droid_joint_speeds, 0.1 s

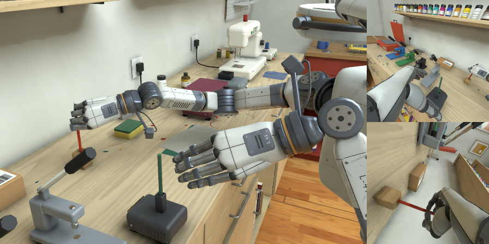R joints 58 50 -40 74 35 -33 -47, 680 -392 1034, 70 -63 -33, 68 73 7, 0, tips 17 35 106, 19 54 108, 7 43 68, -10 41 61, -22 40 55. L joints 57 28 -24 124 48 -91 82, 467 28 1114, 20 -73 -66, -98 -18 -10, 96, tips 15 12 123, 21 -106 124, 4 -106 125, -13 -107 122, -28 -104 102. Torso joints 524. Camera 683 493 1407, -31 -86 -40, -94 34 0

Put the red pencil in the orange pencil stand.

[-0.06, -0.01, 0.01, -0.03, -0.04, 0.07, 0.02, 1.00, 0.000, 0.000, 0.000, 0.000, 0.000, 0.000, 0.000, 0.000, 0.000, 0.000, 0.000, 0.000, 0.000, 0.000, 0.000, 0.00, 0.00, 0.00, 0.00, 0.00, 0.00, 0.00, 0.00, 0.000, 0.000, 0.000, 0.000, 0.000, 0.000, 0.000, 0.000, 0.000, 0.000, 0.000, 0.000, 0.000, 0.000, 0.000, 0.000]
